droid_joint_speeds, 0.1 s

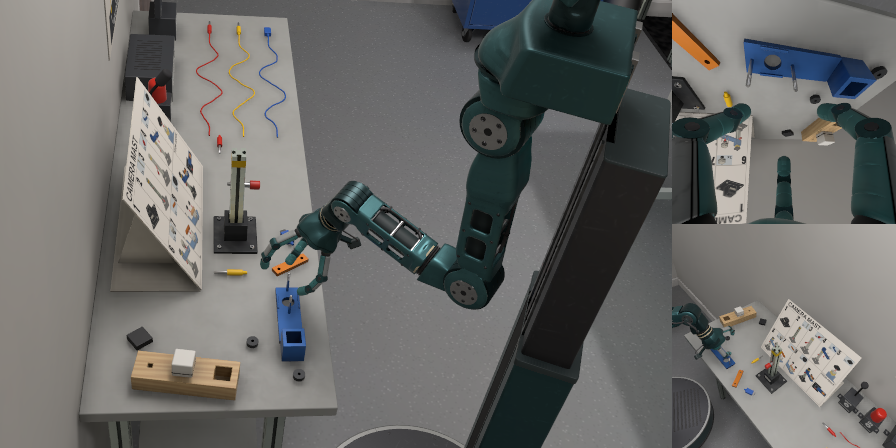R joints 13 -12 117 -13 -76 -99, 405 -36 123, 42 36 -83, -15 93 32, 88, tips 0 -52 152, 45 26 152, -45 26 153. Torso joints 811. Base. Camera 74 1103 1360, 15 -72 -68, -94 -31 12

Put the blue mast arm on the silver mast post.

[-1.40, 0.07, -0.04, -0.95, -0.85, 0.34, 0.40, 0.000, 0.000, 0.000, 0.000, 0.000, 0.000, 0.000, 0.000, 0.000, 0.000, 0.000, 0.000, 0.00]
